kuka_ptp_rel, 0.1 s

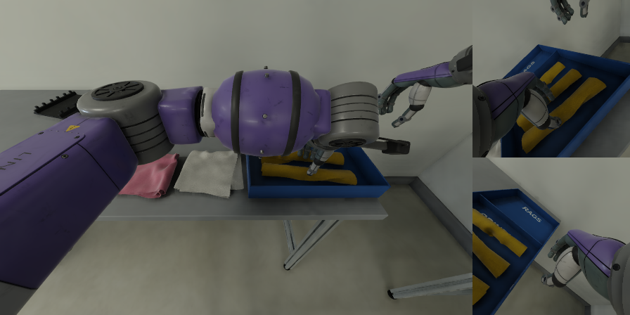R joints 120 74 -75 94 83 -68 13, 564 -389 1004, 0 0 -100, 99 13 0, 40, tips 15 19 124, 21 74 125, 4 74 125, -12 74 121. L joints 118 -4 -88 93 50 -86 81, 479 -191 919, 0 0 -100, -96 28 0, 39, tips 15 -20 125, 21 -74 125, 4 -74 125, -12 -74 121. Torso joints 358. Base. Head 0 46. Camera 187 0 1239, 70 0 -72, 0 -100 0

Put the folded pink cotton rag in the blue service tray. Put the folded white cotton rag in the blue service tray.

R: GRIP(39.5)
L: PTP_REL {A1 0.09, A2 -0.05, A3 0.15, A4 -0.01, A5 0.10, A6 -0.13, A7 -0.05}
L: GRIP(39.4)
